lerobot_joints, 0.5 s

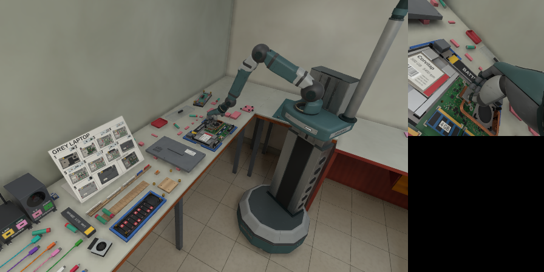R joints 60 59 105 -21 1, 357 -474 859, 1 1 -100, 49 -87 0, 9, tips 15 35 124, 24 58 125, 6 59 125. Torso joints 771. Base. Camera 1159 641 1737, -45 -68 -58, -85 52 5
{"j1.pos": 59.6, "j2.pos": 59.1, "j3.pos": 104.7, "j4.pos": -20.8, "j5.pos": 1.3, "grip.pos": 9, "thumb_x.pos": 15.5, "thumb_y.pos": 35.0, "thumb_z.pos": 124.0, "index_x.pos": 23.6, "index_y.pos": 58.4, "index_z.pos": 124.9, "middle_x.pos": 6.4, "middle_y.pos": 58.8, "middle_z.pos": 124.9, "t1.pos": 771.1, "forward.pos": 0.0, "left.pos": 0.0, "turn_left.pos": 0.0}

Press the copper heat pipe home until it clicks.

{"j1.pos": 59.5, "j2.pos": 61.9, "j3.pos": 102.6, "j4.pos": -21.5, "j5.pos": 0.9, "grip.pos": 11, "thumb_x.pos": 15.4, "thumb_y.pos": 33.6, "thumb_z.pos": 124.0, "index_x.pos": 23.6, "index_y.pos": 59.2, "index_z.pos": 125.6, "middle_x.pos": 6.5, "middle_y.pos": 59.0, "middle_z.pos": 124.8, "t1.pos": 771.0, "forward.pos": -0.2, "left.pos": 0.0, "turn_left.pos": 0.0}
